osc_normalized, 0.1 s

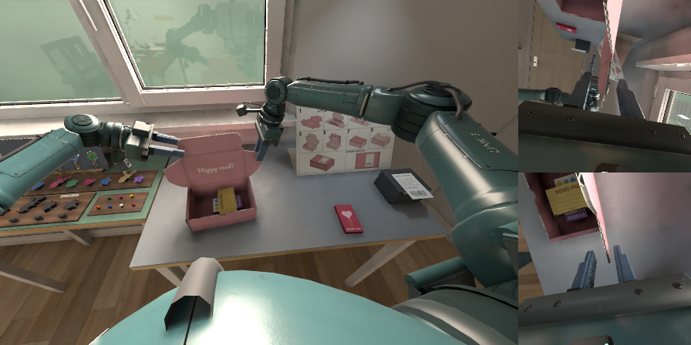R 562 -141 179, 4 26 -97, 100 -5 3, 28. L 575 90 239, -1 -91 -41, 100 -3 4, 40. Base. Head -15 45. Camera 108 -21 559, 68 -18 -71, -26 -97 0

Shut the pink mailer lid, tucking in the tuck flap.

[0.000, 0.000, 0.000, 0.000, 0.000, 0.000, 0.56, -0.005, -0.010, -0.003, 0.000, 0.000, 0.000, 0.40, 0.000, 0.000, 0.000, 0.000, 0.000]
